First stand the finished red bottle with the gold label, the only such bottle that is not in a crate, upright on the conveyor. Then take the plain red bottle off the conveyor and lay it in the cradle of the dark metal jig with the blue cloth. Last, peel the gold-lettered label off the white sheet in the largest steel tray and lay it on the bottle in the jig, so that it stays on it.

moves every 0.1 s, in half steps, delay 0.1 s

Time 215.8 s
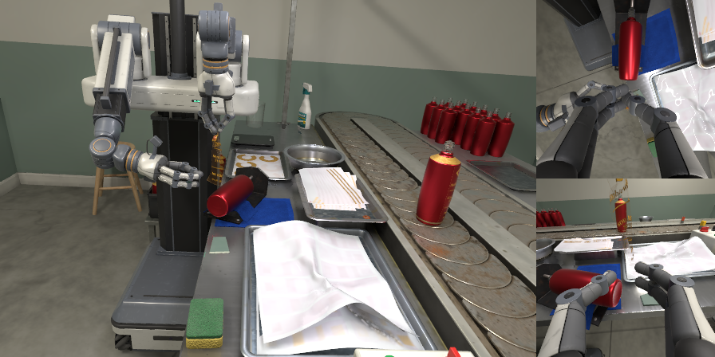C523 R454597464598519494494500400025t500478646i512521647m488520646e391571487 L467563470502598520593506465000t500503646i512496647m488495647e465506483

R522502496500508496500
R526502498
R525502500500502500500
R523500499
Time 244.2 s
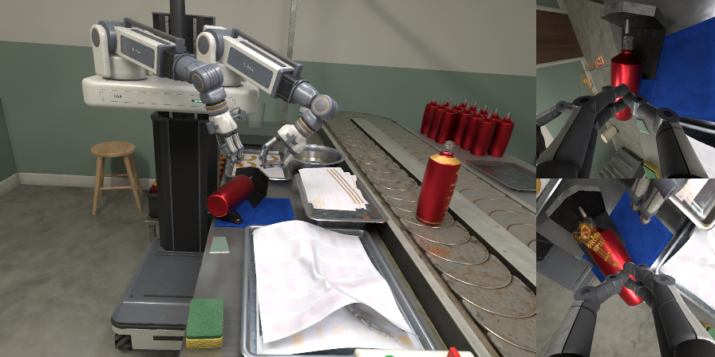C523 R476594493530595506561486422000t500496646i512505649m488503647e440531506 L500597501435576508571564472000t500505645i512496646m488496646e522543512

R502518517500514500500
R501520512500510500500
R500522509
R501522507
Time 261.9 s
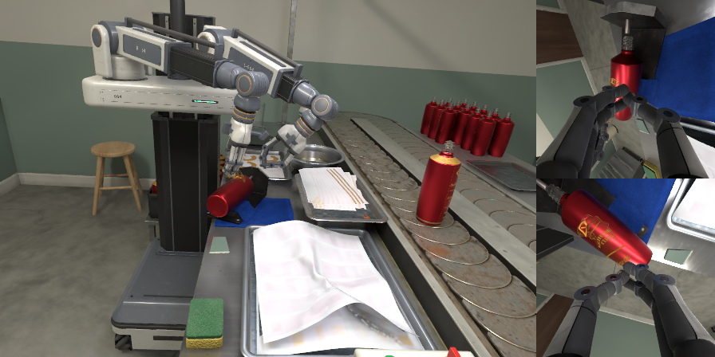C523 R474595479473596508530516406000t500497646i512505649m488503646e472532489 L500597501435576508571564472000t500505645i512496646m488496646e522543512

R501492494504512518500
R501494494503512520500
R501494494501510519500
R501494494502510517500
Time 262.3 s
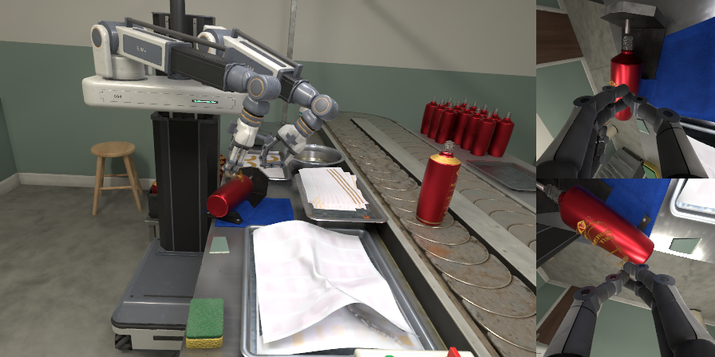C523 R475594477461591514519522404000t500497646i512505649m488503646e479534484 L500597501435576508571564472000t500505645i512496646m488496646e522543512

R499494493503510515500
R498494495502508513500
hold
hold
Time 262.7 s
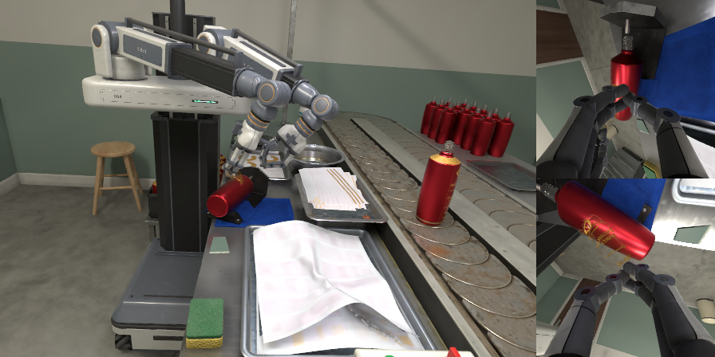C523 R475593476453587518510525404000t500497646i512505649m488503646e484535481 L500597501435576508571564473000t500505645i512496646m488496646e522543512

Lt500497499
hold
hold
hold
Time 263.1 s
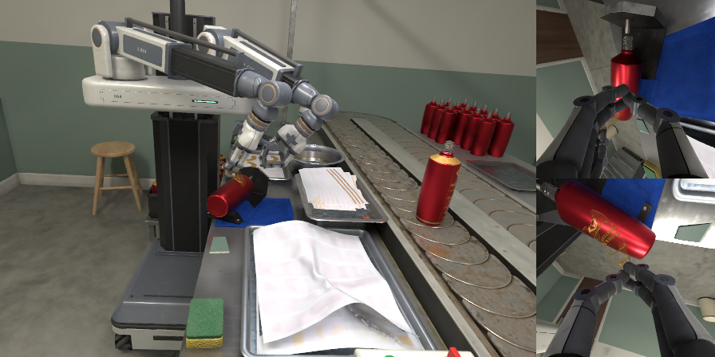C523 R475593476453587518510525404000t500497646i512505649m488503646e483535481 L500597501435576508571564472000t500504645i512496646m488496646e522543512

Lt500498499
hold
hold
hold
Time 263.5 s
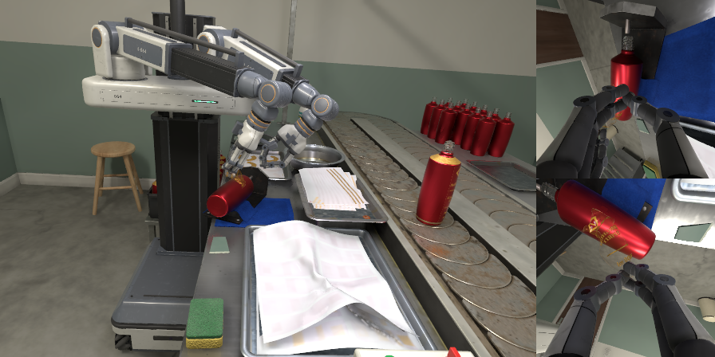C523 R475593476453587518510525404000t500497646i512505649m488503646e483535481 L500597501435576508571564472000t500504645i512496646m488496646e522543512

hold
hold
hold
hold
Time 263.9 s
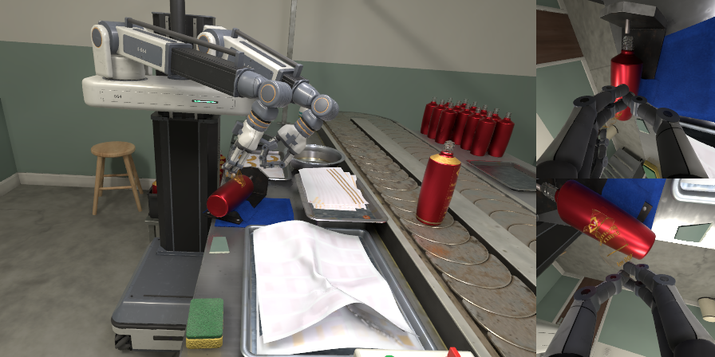C523 R475593476453587518510525404000t500497646i512505649m488503646e483535481 L500597501435576508571564472000t500504645i512496646m488496646e522543512

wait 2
R495500497499500493500
R491502495500500487500
R488504494500500482500
R487504495499500481500
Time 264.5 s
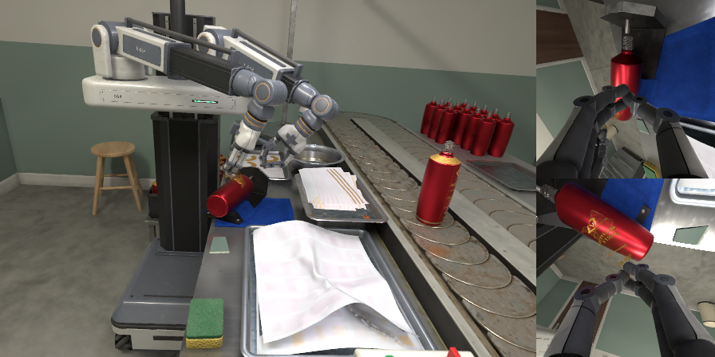C523 R474594475460590518512524404000t500497646i512505649m488503646e478534480 L500597501435576508571564472000t500504645i512496646m488496646e522543512

R485504494499500481500
R486504493499500481500
R488504494499498481500
R487504495500498482500
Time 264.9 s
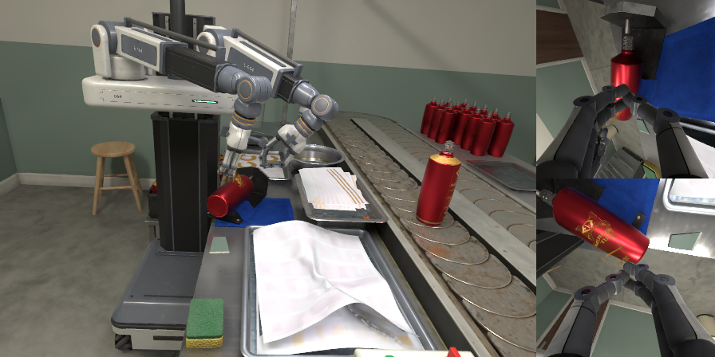C523 R471595474473595517516521404000t500497646i512505649m488503646e469533480 L500597501435576508571564473000t500504645i512496646m488496646e522543512

R485504494501500480500
R486506493499500479500
R486506493499500481500
R488504494499498481500
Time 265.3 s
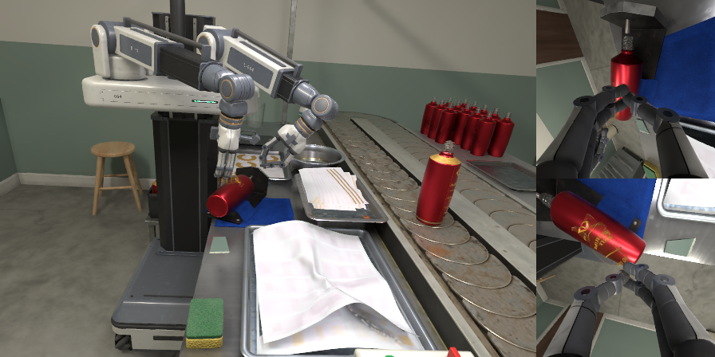C523 R469597472486598517519519404000t500497646i512505649m488503646e460533480 L500597501435576508571564472000t500504645i512496646m488496646e522543512

R488504494499498481500
R488506496499500481500
R488508496500502482500
R488508496499502481500
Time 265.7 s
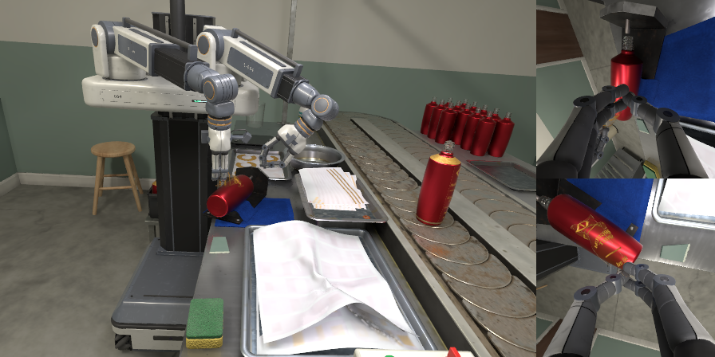C523 R467599471500599516521516404000t500497646i512505649m488503646e451534480 L500597501435576508571564472000t500504645i512496646m488496646e522543512

R488508498499500481500
R488508498499500481500
R488508496499502481500
R488508496499502481500
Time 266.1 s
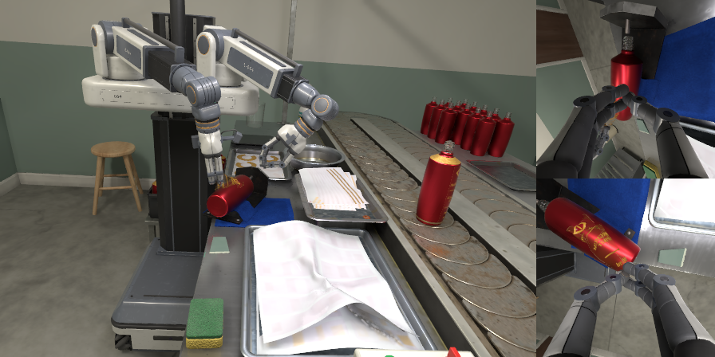C523 R465601470513598515523512403000t500497646i512504648m488503646e442536480 L500597501435576508571564472000t500504645i512496646m488496646e522543512

R489508499499502481500
R489508499499502481500
R489508499499502481500
R488508496499502481500
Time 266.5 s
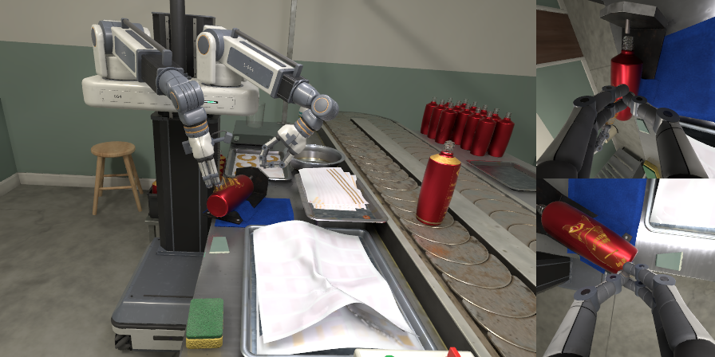C523 R464603469527595514523508403000t500497646i512504648m488503646e433539481 L500597501435576508571564472000t500504645i512496646m488496646e522543512

R488508496499500481500
R488510496498502483500
R489508499499502484500
R492506498500502487500
